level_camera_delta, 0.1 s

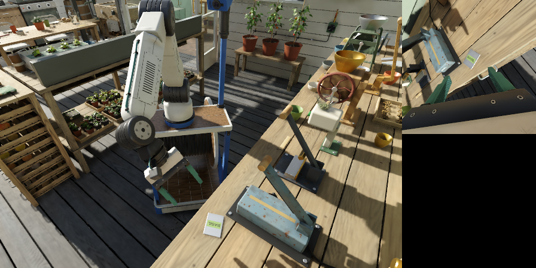R -53 528 391, 55 81 -20, -77 40 -50, 85. Camera 674, -1 63 78, 100 2 0

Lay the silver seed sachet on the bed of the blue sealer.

R520523486487472512500
